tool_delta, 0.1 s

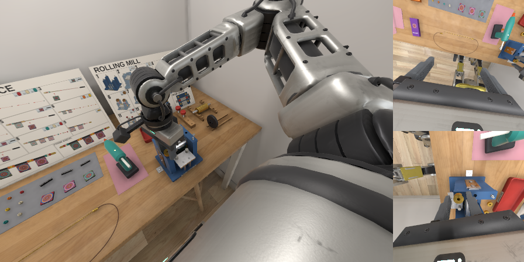R -89 330 232, 0 100 0, -79 0 61, 36. L -353 113 18, 0 100 0, 76 0 64, 110. Base. Head -40 46. Camera 465, 0 72 69, 100 0 0

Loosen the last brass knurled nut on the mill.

R500500500500500556500 L500500500 B500500500
